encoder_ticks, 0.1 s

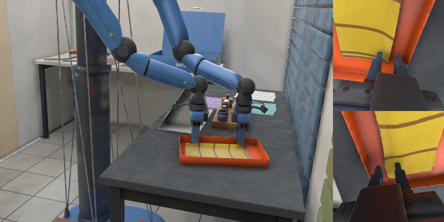R joints -49 27 46 0 -73 4, 403 154 40, 0 0 -100, 71 -71 0, 28. L joints 9 20 58 0 -77 -143, 534 286 41, 0 1 -100, -71 70 0, 28. Torso joints 835. Base. Camera 1290 -887 568, -68 67 -29, 69 72 4
1491,2358,2566,2046,1218,2095,28,2146,2272,2704,2044,1168,418,28,835,0,0,2048

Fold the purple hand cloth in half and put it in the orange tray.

1491,2356,2574,2046,1212,2095,28,2147,2271,2710,2044,1162,417,28,835,0,0,2048
